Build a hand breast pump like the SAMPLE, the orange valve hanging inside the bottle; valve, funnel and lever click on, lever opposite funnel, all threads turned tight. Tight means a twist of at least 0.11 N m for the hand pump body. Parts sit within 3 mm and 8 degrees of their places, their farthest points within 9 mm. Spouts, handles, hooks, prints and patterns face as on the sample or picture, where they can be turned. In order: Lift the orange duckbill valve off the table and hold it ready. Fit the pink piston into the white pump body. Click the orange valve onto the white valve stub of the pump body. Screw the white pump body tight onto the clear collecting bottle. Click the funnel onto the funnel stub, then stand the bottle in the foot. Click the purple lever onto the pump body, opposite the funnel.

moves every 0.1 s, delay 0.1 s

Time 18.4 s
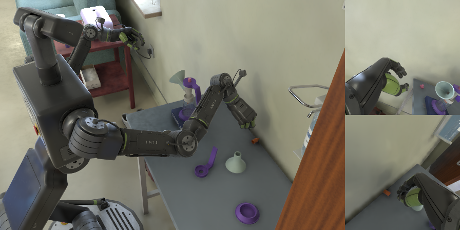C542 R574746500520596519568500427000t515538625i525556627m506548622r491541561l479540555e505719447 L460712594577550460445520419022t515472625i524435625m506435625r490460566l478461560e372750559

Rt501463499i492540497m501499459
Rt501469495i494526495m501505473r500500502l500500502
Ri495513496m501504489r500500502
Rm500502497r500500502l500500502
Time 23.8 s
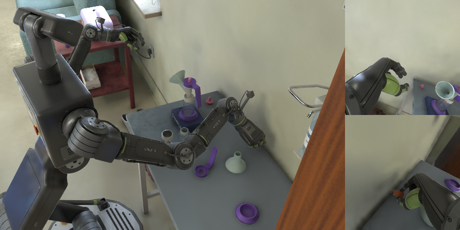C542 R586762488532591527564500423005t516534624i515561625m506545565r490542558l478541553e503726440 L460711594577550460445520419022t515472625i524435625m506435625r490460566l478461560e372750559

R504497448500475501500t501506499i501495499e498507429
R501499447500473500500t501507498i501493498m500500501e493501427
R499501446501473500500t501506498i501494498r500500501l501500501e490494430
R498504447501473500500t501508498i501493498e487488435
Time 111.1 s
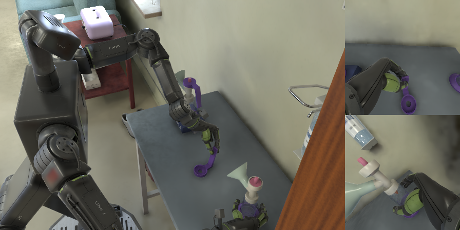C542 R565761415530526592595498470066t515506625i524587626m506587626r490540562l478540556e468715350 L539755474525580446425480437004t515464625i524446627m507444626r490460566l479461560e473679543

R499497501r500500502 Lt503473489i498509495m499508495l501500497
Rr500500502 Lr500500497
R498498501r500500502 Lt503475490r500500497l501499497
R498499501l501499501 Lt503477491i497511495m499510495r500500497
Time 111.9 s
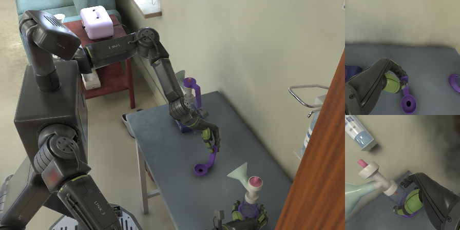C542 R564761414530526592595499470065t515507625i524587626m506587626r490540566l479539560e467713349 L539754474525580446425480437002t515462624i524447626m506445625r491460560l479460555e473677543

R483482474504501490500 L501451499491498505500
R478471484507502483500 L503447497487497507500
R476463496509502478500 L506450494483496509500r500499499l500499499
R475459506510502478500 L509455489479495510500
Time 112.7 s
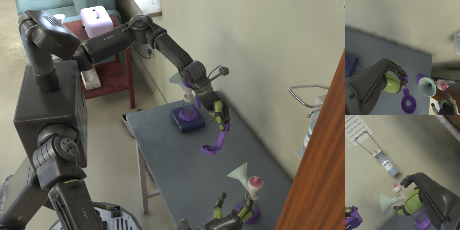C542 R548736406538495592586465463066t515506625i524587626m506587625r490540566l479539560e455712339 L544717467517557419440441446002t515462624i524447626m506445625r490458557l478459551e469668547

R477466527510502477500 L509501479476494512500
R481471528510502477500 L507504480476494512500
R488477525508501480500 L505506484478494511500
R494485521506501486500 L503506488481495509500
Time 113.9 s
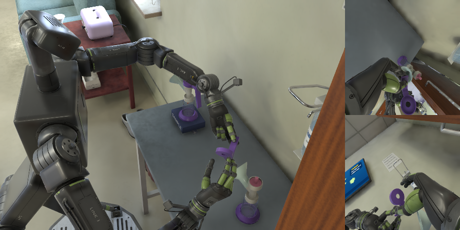C542 R536714423529458586558436449066t515506625i524587626m506587625r490540566l479539560e461724349 L551716451521506402470405487002t515463624i522446626m506445625r490457556l478459551e473688543

R499500501 L498499501
hold
hold
R501497504499500500500
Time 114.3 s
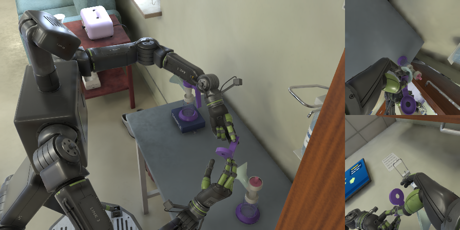C542 R536714424529458586558436449066t515506625i524587626m506587625r490540566l479539560e461724350 L551717451521507402470405487002t515463624i522446626m506445625r490457556l478459551e473688543

R503495507498499500500
R504493509498499500500
R503494511498499500500t500504500i500496500m500496500
R502494510
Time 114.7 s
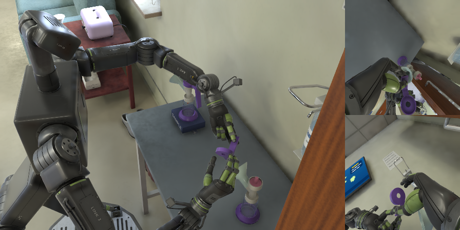C542 R538713426528460587558435451066t515506625i524587626m506587626r490540566l479539560e462724350 L551717452521507402470405487002t515463624i522446626m506445625r490457556l478459551e473688543

R501495508t500504500i500496500m500495500
R500496505t500504500i500496500m500495500
Rt500504500i500495500m500495500
Rt500504500m500495500
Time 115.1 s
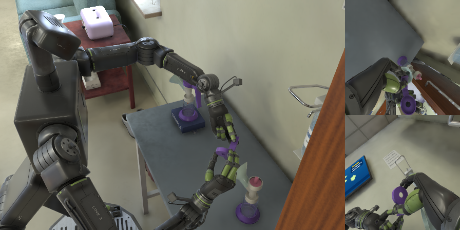C542 R539712429528460587558435451055t515511625i524582626m506581626r490540566l479539560e464724352 L551717452521507402470405487002t515463624i522446626m506445625r490457556l478459551e473688543

R499499501t500504500i500495500m500495500
Rt500499500i500495500m500498500
Rt500500499i500499500
Rt500508499i500497499m500496499r500500499l500500499 Lt502483494i499510496m500507497
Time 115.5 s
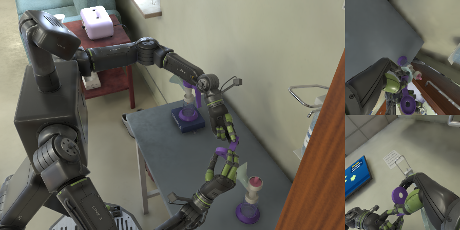C542 R539712429528460587558435451050t515512625i524577626m506577626r490540566l479539560e464724352 L551717452521507402470405487002t515462624i522446626m506445625r490457556l478459551e473688543

Rt501517498i499494499m500493498r500500497l500500497 Lt501494498i500503499m500503499
Rt501522497i499490498m500490497 L498499502t500501500i500499500m500499500
Rt502520497r500500497l501500497 Lt500503500i499497500m500497500
Rt502521496i499489498m499488497r500500497l501501497 Lt500504500i499495500m500495500
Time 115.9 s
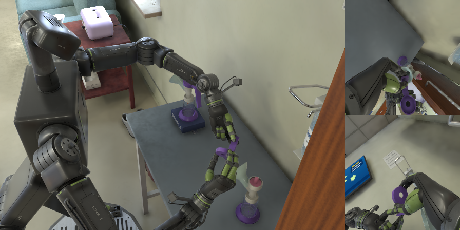C542 R539712429528460587558435451047t515515624i524577625m506576625r490540563l479539557e464724352 L551717452521506402470405487005t515465624i523445626m506444625r490457556l478459551e473688543

Rr500500497 L498498502t500516500i499481499m500484500r500502504l500501502
R498499500r500500497l500500498 L498498503t500513500i500484499m500487500r500501503l501502506
R496502494r500500497l500500498 L498498506t500508500i501490499m500491500r500502507
R494503487 L497498511r500500504l500500502
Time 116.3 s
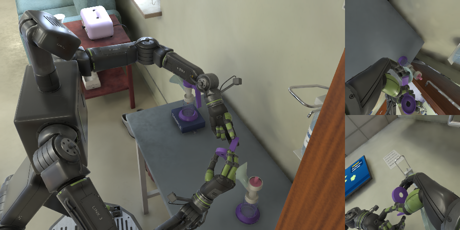C542 R539712429528460587558435451044t516516624i524576625m506575625r490540560l479540554e464724352 L551716452521507402470405487030t514476625i522431625m506431625r490458559l478460554e473688544

R495497484 L494497520r500500504l500500502
R497487485499500500500t500519497r500501498l500501499e496485488 L493497527r500500502
R501475485494499500500 L491497529r500500502l501501503
R504467486487497500500 L490497527
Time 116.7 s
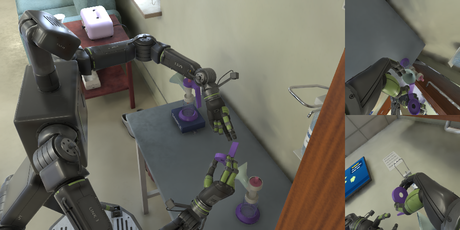C542 R538710422528462588559434453044t515516624i524576625m506575625r490540558l479540552e461721348 L549716461521507403470405487034t515478625i523429625m506429625r490459564l478461558e470689550

R505467488481495500500m501491498r499501499l500501499 L493497520r500501501
R505470490476495500500 L496498512r500501501
R506474492474495500500 L499499505
R506475493474495500500r500502499 L501499502
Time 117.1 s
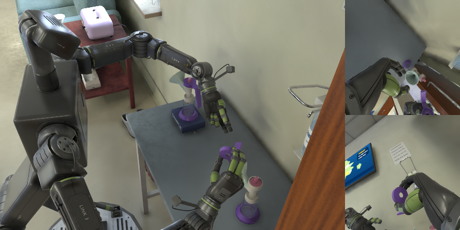C542 R540697417522490597561424478044t515516624i524575625m507575625r490541556l478542551e457705338 L547715469521507403470405487034t515478625i523429625m506429625r490460566l479461560e466689556

R506476494474495500500 L501499500
R507477494474495499500
R507480496474494500500 L499499501
R507481497474494500500
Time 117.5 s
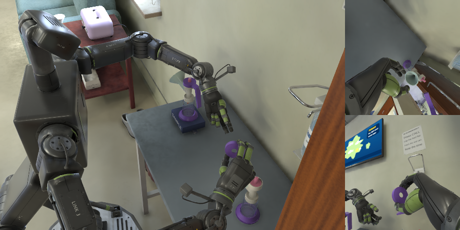C542 R543689414514527595561422513044t515516624i524575625m507575625r490543556l478542551e456693335 L548715469521507402470405487034t515478625i523429625m506429625r490460566l479461560e466689556

R508483498474495500500
R508486499474495500500
R509489500474495500500
R509492501473495500500
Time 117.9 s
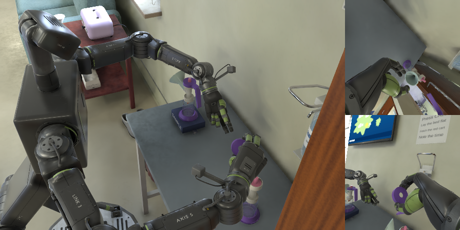C542 R547685412507561579559433546044t515516624i524575625m507575625r490543556l478542551e461683337 L548715469521507402470405487034t515478625i523429625m506429625r490460566l479461560e466689556

R509495502473495500500
R509498503474495500500t502519497m499490497
R509501504474495499500
R508504505474495499500e520473526
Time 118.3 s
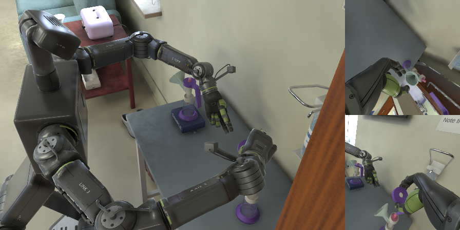C542 R552685412502587550554457572044t515516624i524575625m506575625r490543556l478542551e470673345 L548715469521507403470405487034t515478625i523429625m506429625r490460566l479461560e466689556

R508506506474494500500
R509509507474494500500
R511518508476495500500
R513527508481496499500
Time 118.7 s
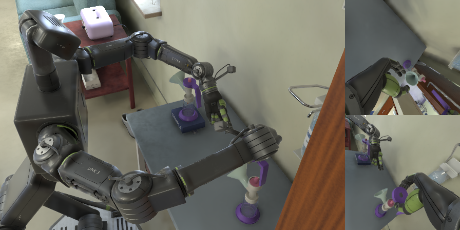C542 R556689412499599514547488587044t515516624i524575625m506575625r490543556l478542551e478662357 L548715469521507403470405487034t515478625i523429625m506429625r490460566l479461560e466689556

R514538508489498499500
R514545508
R512546507
R508542507500500500500
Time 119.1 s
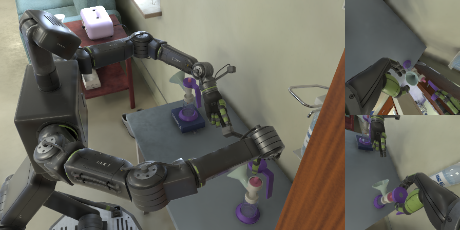C542 R563707415499600500545501589044t515516624i524575625m506575625r490543556l478542551e485664365 L548715469521507402470405487034t515478625i523429625m506429625r490460566l479461560e466689556

R504532505
R501522504
R499510502
hold
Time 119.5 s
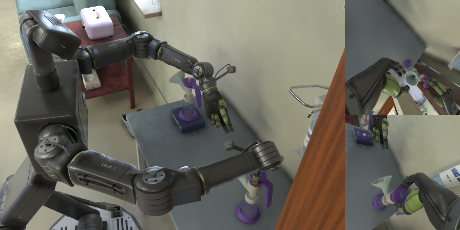C542 R565720417499600499545501589045t515515625i524576625m506575625r490543556l478542551e488671367 L548715469521507403470405487034t515478625i523429625m506429625r490460566l479461560e466689556

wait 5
L498499500
hold
hold
L499498500
hold
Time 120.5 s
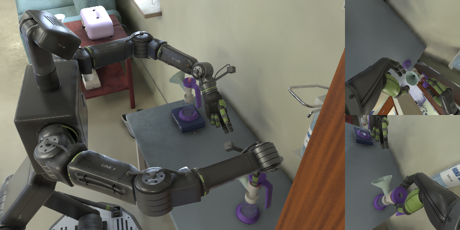C542 R565720417499600500545501589047t515514625i524576625m506575625r490543556l478542551e488671367 L548715469521507402470405487034t515478625i523429625m506429625r490460566l479461560e466689556

R498499501
R498502501499499500500
R499504502
R499504502499498499500
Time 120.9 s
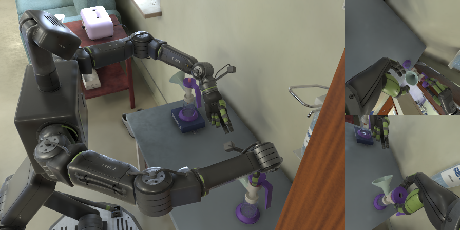C542 R565721417499600499544501590047t515514625i524576625m506575625r490543556l478542551e488672367 L548715468521507402470405487034t515478625i523429625m506429625r490460566l479461560e466689556

R499504502499498499500
R499505502499499500500
R499504501499500500500
R499504501
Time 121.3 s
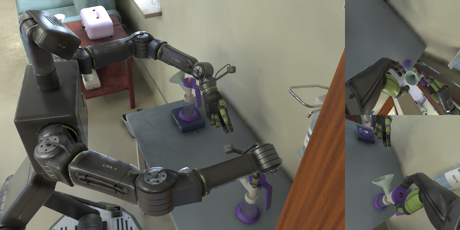C542 R565724417499600498543502590047t515514625i524576625m506575625r490543556l478542551e488673368 L548715468521507402470405487034t515478625i523429625m506429625r490460566l479461560e466689556

R498503501
R498503500
R499503500
R499504501
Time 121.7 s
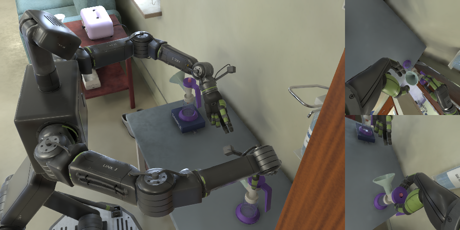C542 R565726417500600497543503590047t515514625i524576625m506575625r490543556l478542551e488673368 L548715468521507402470405487034t515478625i523429625m506429625r490460566l479461560e466689556

R498504501
R498503501
R498503500
R499503501
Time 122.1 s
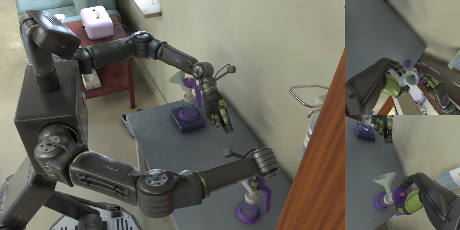C542 R565728417500600497543503590047t515514625i524576625m506575625r490543556l478542551e489674368 L548715468521507402470405487034t515478625i523429625m506429625r490460566l479461560e466689556

R499502501
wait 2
Rt501529493i499487498m500487497
R498503500t504546484i498478495m500479493r500500501l500500501
R498505500t505554476i497473492m499474490
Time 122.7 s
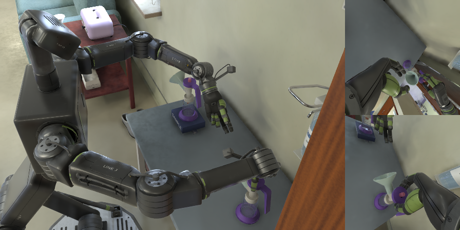C542 R566728417500600497543502590046t515514625i524576625m506575625r490543556l478542551e489675368 L548715468521507402470405487034t515478625i523429625m506429625r490460566l479461560e467689556

R498507500i497472492
R498508501t506554475i497470491m499472489r500500499l500500499
R498509500
R499511500
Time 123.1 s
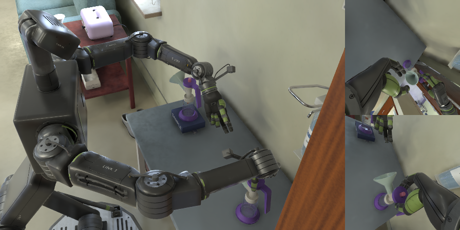C542 R565728417500600498543502590045t514516624i524576625m505575625r490543557l478542552e489675368 L547715468521507402470406487034t515478625i523429625m506429625r490460566l479461560e467689556

R499513500
R498513500
R498513499499500501500
hold
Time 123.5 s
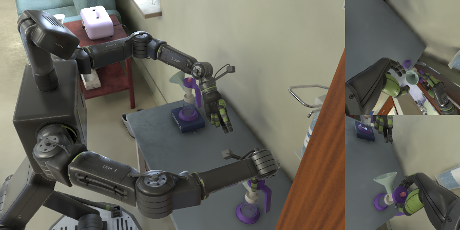C542 R566729418501600498543501590044t514516624i526575625m505575625r490543556l478542551e489676368 L547715468521506402470406487034t515478625i523429625m506429625r490460566l479461560e467689556

hold
R498511500t507553478i496473492m500473490
R498505500500500500500t503528494i498487498m500487497
R498499500t500499500i499500500m499500500
R498497500t500498500i499502500m499502500 L499499500
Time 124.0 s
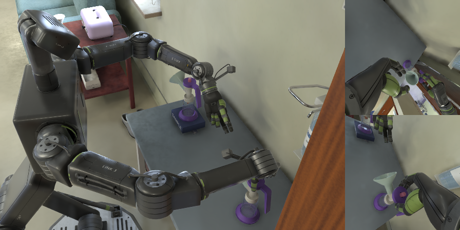C542 R566729418501600498544501590046t514515624i526575625m506576625r490543556l478542551e489676367 L548715469521507402470405487034t515478625i523429625m506429625r490460566l479461560e467689555

R498496500t500497500i500504500m500504500
R497492500t501490499i500512500m501512500r500499502l501499502
R497485501t501488499i499515500m501515500r500499504l500499503
R498475501t501493500i498508500m501508500r500497505l501498506
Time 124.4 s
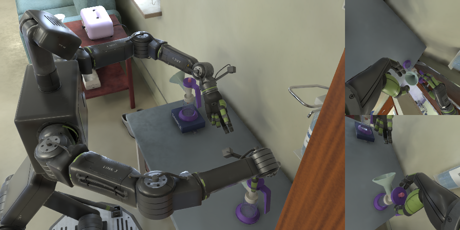C542 R566728418501600498543501590056t514510624i526581625m505581625r490543556l478541551e488675367 L548715468521507403470405487034t515478625i523429625m506429625r490460566l479461560e466689556

R497466500t501500501r500499506
R489458499i499498500m500498500l500500503
R480454498r500500504l500500502
R480462498e489480491
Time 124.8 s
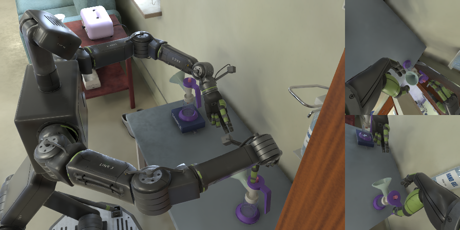C542 R564714417501600498543501590070t515504624i524589625m506589625r490541563l478540557e486669366 L548715469521507403470405487034t515478625i523429625m506429625r490460566l479461560e466689556

R486474498t500501500r500500502
R493487499r500500501l501500501
hold
hold
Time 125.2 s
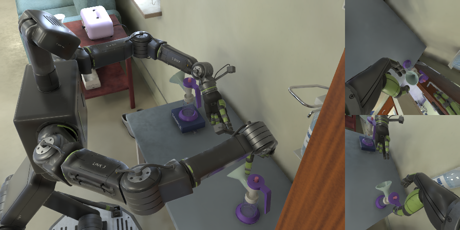C542 R558702416501600498543501590068t515505625i524588625m506588625r490540566l479539559e482663362 L548715468521507402470406487034t515478625i523429625m506429625r490460566l479461560e466689556

Rl500500501
hold
hold
hold
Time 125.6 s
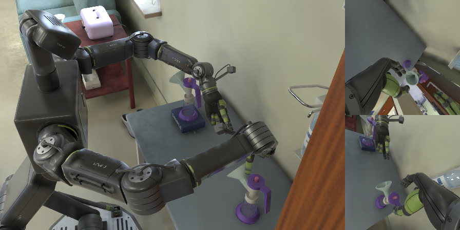C542 R558703416501600498543501590068t515505625i524588625m506588625r490540566l479539559e482663362 L548715468521507402470405487034t515478625i523429625m506429625r490460566l479461560e466689556

hold
hold
hold
hold
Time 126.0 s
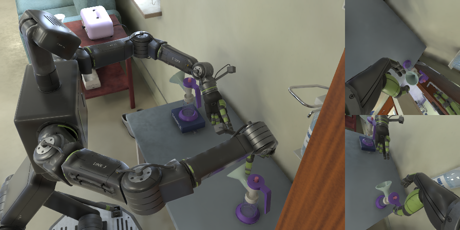C542 R558703416501600498543501590068t515505625i524588625m506588625r490540566l479539560e482663362 L548715468521507402470405487034t515478625i523429625m506429625r490460566l479461560e466689556

hold
hold
hold
hold
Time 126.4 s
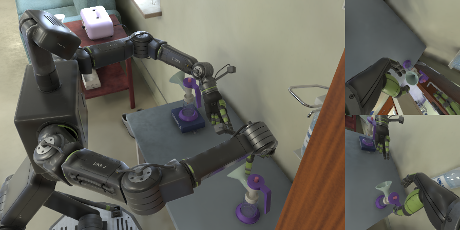C542 R558703416501600498543501590068t515505625i524588625m506588625r490540566l479539560e482663362 L548715468521507402470405487034t515478625i523429625m506429625r490460566l479461560e466689556

done
